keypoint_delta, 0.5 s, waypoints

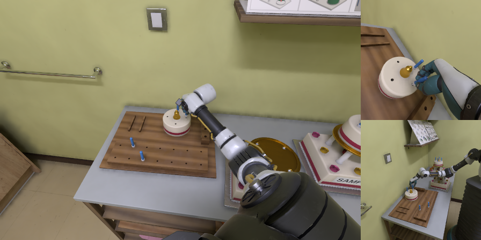R 32 589 670, -5 99 9, -39 -11 92, 2, tips 16 39 124, 24 55 124, 6 56 125, -10 43 56, -22 42 50. Base. Head -41 44. Camera 717, 0 70 72, 100 0 0

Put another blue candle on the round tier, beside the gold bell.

R499514501500499502503500494t501515495i498492497m500493497r500499500l501500500 B500500500 E500500
